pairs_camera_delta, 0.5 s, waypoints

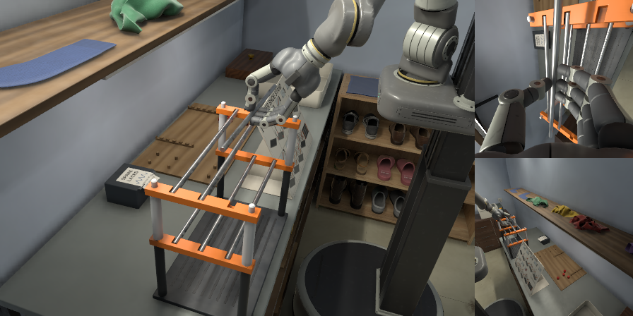R 46 -115 947, -63 55 55, 70 70 11, 6, tips 0 -15 175, 30 14 177, 0 14 177, -30 14 177. Base. Camera 820, 5 -84 -54

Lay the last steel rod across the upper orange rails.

position x=+15 y=+64 z=-60 rotation rx=+3.1 ry=-0.3 rz=+0.1 grip=-6 thumb thumb_x=+0 thumb_y=+8 thumb_z=-3 index index_x=+0 index_y=-5 index_z=-2 middle middle_x=+0 middle_y=-5 middle_z=-2 ring ring_x=+0 ring_y=-4 ring_z=-2 | base forward=+0 left=+0 turn_left=+0.0
